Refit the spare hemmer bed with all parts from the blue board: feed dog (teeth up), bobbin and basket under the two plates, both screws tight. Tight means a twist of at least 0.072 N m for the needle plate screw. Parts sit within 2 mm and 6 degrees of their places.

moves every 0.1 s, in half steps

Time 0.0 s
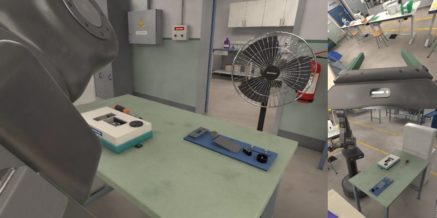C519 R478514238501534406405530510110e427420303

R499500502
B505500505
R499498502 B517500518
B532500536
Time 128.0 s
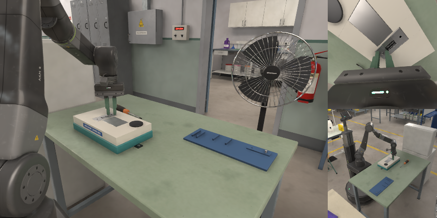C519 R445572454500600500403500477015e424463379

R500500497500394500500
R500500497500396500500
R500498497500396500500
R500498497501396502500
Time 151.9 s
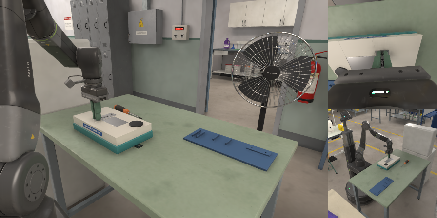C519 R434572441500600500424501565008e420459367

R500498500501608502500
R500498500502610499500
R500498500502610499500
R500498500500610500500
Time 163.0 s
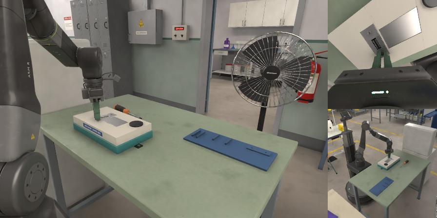C519 R434571441500600500541500409007e420459367

R499500498500612500500
R499500498500612500500
R497500500500610500500
R497500500500610500500
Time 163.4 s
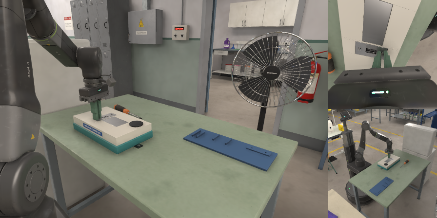C519 R434572441500600500452500412007e420459367

R497500500500612500500
R498500501500612500500
R498500501500610500500
R498500501501610502500
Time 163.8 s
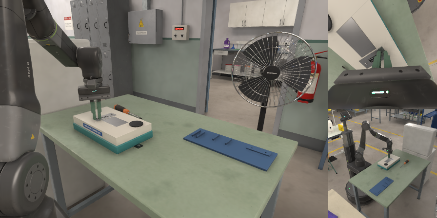C519 R434572441500600499403500476007e420459367

R498500501503612500500
R498500501502612499500
R498500501500612500500
R500500500501612502500
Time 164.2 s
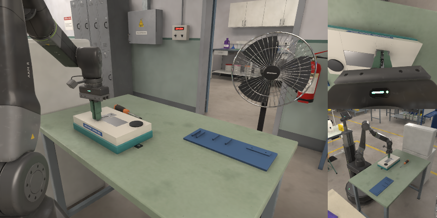C519 R434572441500600499417500556007e420459367

R500500500503610500500
R500500500500610500500
R500500500500610500500
R500500500500610500500
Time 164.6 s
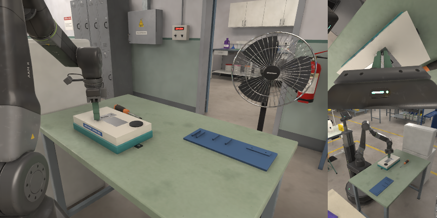C519 R434572441500600500486500599007e420459367

R500500500502610499500
R500500500502610499500
R500500500500610500500
R502500499500610500510
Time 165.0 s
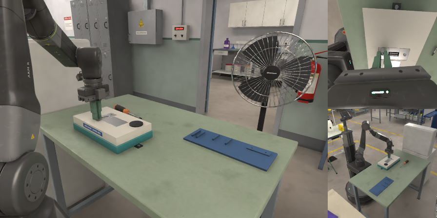C519 R434572441500600500564500577007e420459367

R502500499500610500507
R502500499500602500500
R500500497500562500500
R500500497500522500500
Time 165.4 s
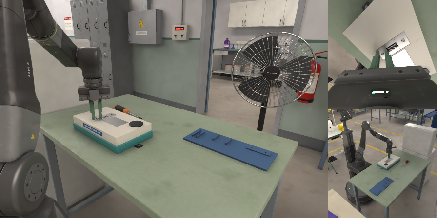C519 R434572441500600499596500529014e420459367

hold
R500500500
hold
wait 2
R500498497502456499500
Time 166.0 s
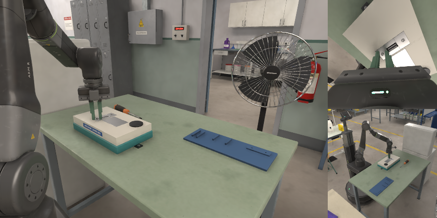C519 R434572441500600500596500528014e420459368

R500498497500412500500
R500498497500396500500
R502500499501396502500
R500498500501396502500
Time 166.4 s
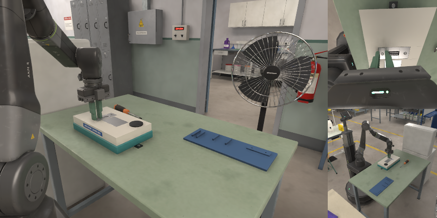C519 R434572441500600500562500579014e420459367

R500498500500396500500
R500498497500394500500
R500500497500394500500
R502500499500396500500
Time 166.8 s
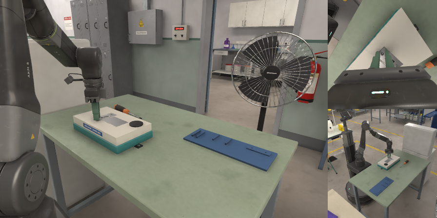C519 R434572441500600500487500599014e420459367

R502500499500396500500
R500498497500396500500
R500498497500394500500
R500498500500394500500
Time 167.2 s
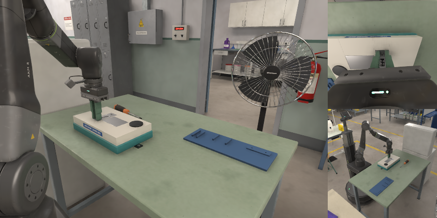C519 R434572441500600500415500552014e420459367

R500500500500396500500
R500500497500396500500
R500498497500396500500
R502498499500396500500
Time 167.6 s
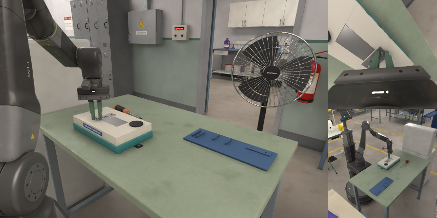C519 R434572441500600500401500486014e420459367

R500498500500394500485
R502500499500394500500
R500500497500410500500
R500500497500484500500
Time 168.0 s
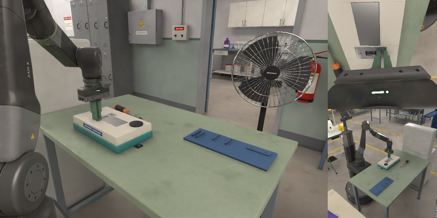C519 R433572441500600500445500416007e420459367

R502500499500562500500
R502500499500598500500
R500500497500604500500
R500500497500606500500
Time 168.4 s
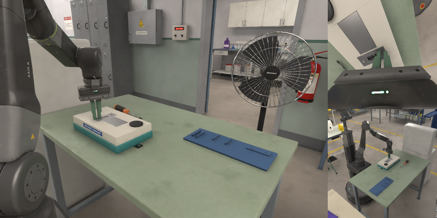C519 R434572441500600500412500453007e420459367

R500500497500606500500
R500500497500604500500
R499500498500604500500
R499500498500606500500
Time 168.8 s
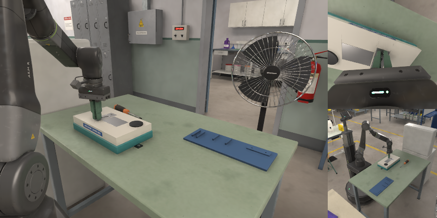C519 R434572441500600500408500539007e420459367

R499500498500606500500
R499500498500604500500
R499500498500604500500
R499500498501604502500
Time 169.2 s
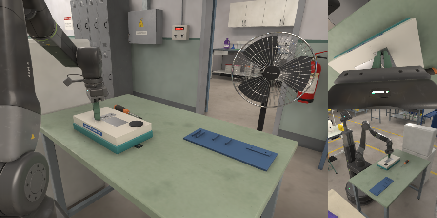C519 R434572441501600500464500593007e420459367

R499500498501604502500
R497500500500606500500
R497500500500606500500
R497500500500604500500
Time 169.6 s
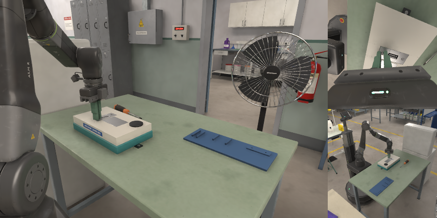C519 R434572441501600500541500591007e420459367

R497500500501604502510
R498500501503606500508
R498500501502598499500
R499500498500560500500
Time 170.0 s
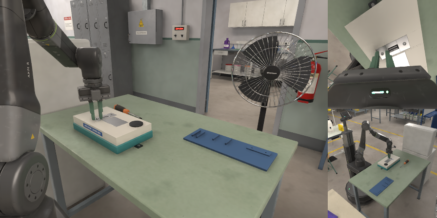C519 R434572441500600500590500544017e420459367

hold
R502498499501504502500
hold
hold
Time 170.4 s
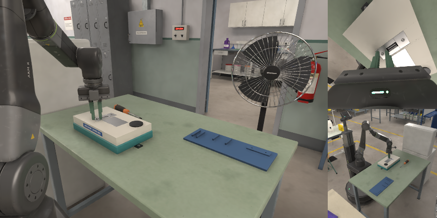C519 R434572441500600500596500527015e420459367

hold
R499498498500456500500
R499500498500412500500
R502500499500396500500
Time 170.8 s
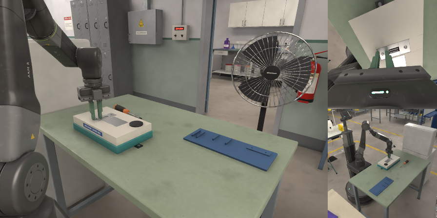C519 R433572441500600500577500564015e420459367

R502498499500394500500
R502498499500394500500
R500500497500396500500
R500500497500396500500
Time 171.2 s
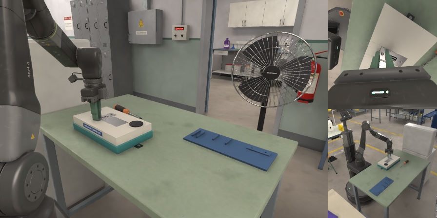C519 R434572441500600500508500600015e420459367

R500498500500394500500
R500498500500394500500
R500500497500396500500
R500500497500396500500
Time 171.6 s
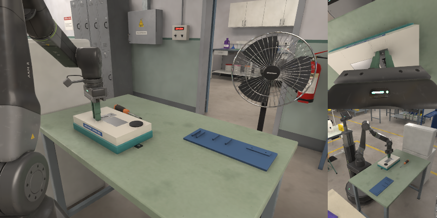C519 R434572441500600500434500575015e420459367

R502498499500394500500
R502498499500394500500
R500498497498396501500
R499500498498396501500
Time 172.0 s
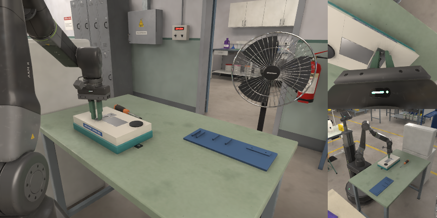C519 R434572441500600500401500515015e420459367

R500500500500396500500
R502498499500396500500
R500498497500394500485
R502500499501394502500
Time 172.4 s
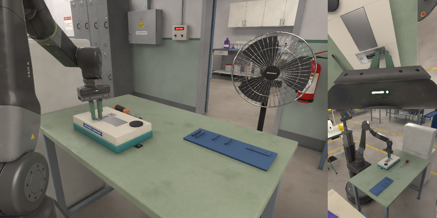C519 R433572441500600500426500433013e420459367

R502500499501410502500
R500498497500484500500
R502498499500562500500
R502498499500598500500
